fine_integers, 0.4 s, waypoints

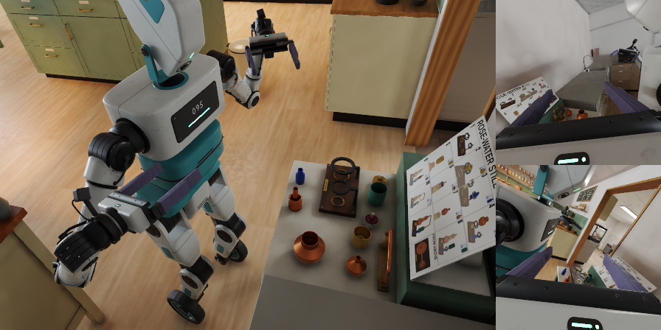R 273 -239 482, 6 100 -7, 95 -3 32, 128. L 252 273 479, 63 -77 -8, -78 -63 -1, 128. Base. Camera 753 -610 1050, -42 58 -70, 85 53 -8
27271,-23924,48178,-11318,-14816,-14386,12800,25154,27340,47858,17635,-8514,16412,12800,0,0,0

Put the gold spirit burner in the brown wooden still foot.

27264,-23859,48196,-11310,-14825,-14370,12800,25127,27396,47863,17641,-8498,16423,12800,-2086,135,-1921
